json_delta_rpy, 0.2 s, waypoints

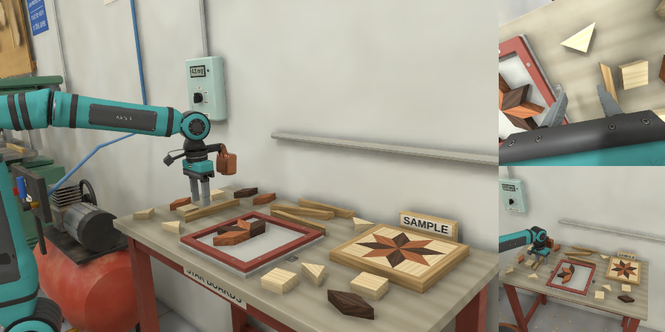R 566 30 931, 0 -1 -100, -33 95 -1, 55. Camera 397 -1138 1291, 26 94 -22, 96 -28 -7

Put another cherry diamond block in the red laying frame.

{"arm": {"position": {"x": -11.6, "y": 66.1, "z": 0.0}, "rotation": {"roll": 0.5, "pitch": 0.0, "yaw": 0.8}}}
